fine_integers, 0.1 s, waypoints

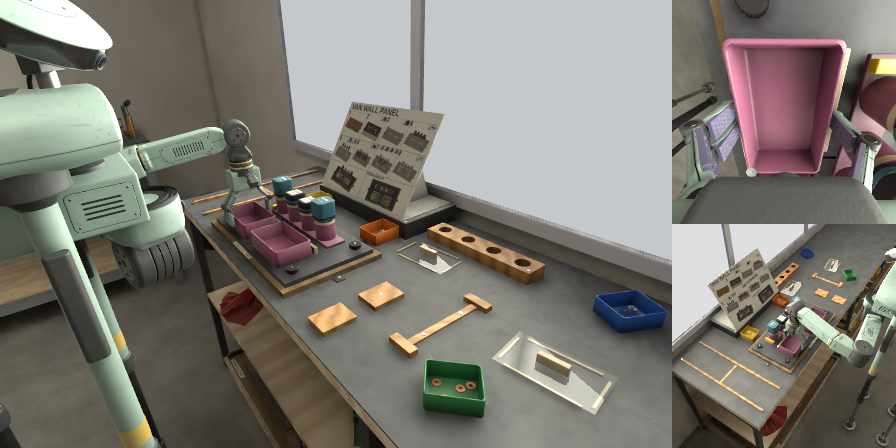R 527 307 58, 0 0 -100, 100 -1 0, 108. Base. Camera 163 -751 514, 48 77 -42, 83 -55 -7
52665,30676,5847,-22366,-22042,0,10756,0,0,0

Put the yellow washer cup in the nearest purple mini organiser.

52804,30647,9347,-22310,-22108,-66,6756,-3,-57,1
